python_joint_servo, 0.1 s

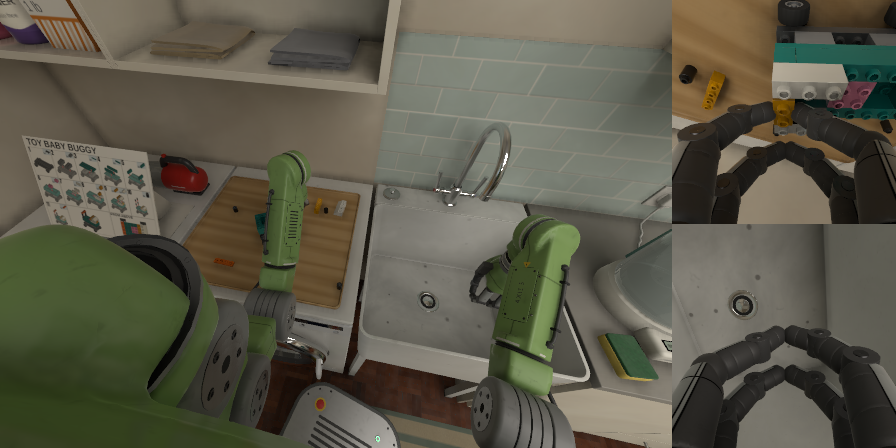R joints 0 -12 78 46 120 149 -68, 511 -181 67, 0 0 -100, -99 -13 0, 0, tips 18 -5 146, 18 8 146, -18 7 146, -18 -6 146. L joints 18 -3 48 87 118 132 62, 538 416 114, 34 33 -88, -70 71 0, 9, tips 18 12 145, 18 -13 145, -18 -3 145, -18 6 145. Torso joints 690. Base. Camera 102 55 684, 58 26 -77, 43 -90 1
right.servo_j([0.000, -0.205, 1.367, 0.811, 2.098, 2.595, -1.187])
right.gripper.move(0.000)
right.move_thumb(0.018, -0.005, 0.146)
right.move_index(0.018, 0.008, 0.146)
right.move_middle(-0.018, 0.007, 0.146)
right.move_ring(-0.018, -0.006, 0.146)
left.servo_j([0.308, -0.055, 0.833, 1.513, 2.066, 2.301, 1.080])
left.gripper.move(0.009)
left.move_thumb(0.018, 0.012, 0.145)
left.move_index(0.018, -0.013, 0.145)
left.move_middle(-0.018, -0.003, 0.145)
left.move_ring(-0.018, 0.006, 0.145)
torso.move(0.690)
base.move(0.000, 0.000, 0.000)

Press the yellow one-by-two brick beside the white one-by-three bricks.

right.servo_j([-0.001, -0.203, 1.366, 0.809, 2.097, 2.595, -1.187])
right.move_thumb(0.018, -0.003, 0.145)
right.move_index(0.018, 0.005, 0.145)
right.move_middle(-0.018, 0.003, 0.144)
right.move_ring(-0.018, -0.003, 0.144)
left.servo_j([0.309, -0.057, 0.816, 1.519, 2.080, 2.281, 1.096])
left.gripper.move(0.000)
left.move_thumb(0.019, -0.015, 0.129)
left.move_index(0.018, 0.025, 0.121)
left.move_middle(-0.018, 0.034, 0.116)
left.move_ring(-0.018, -0.031, 0.118)
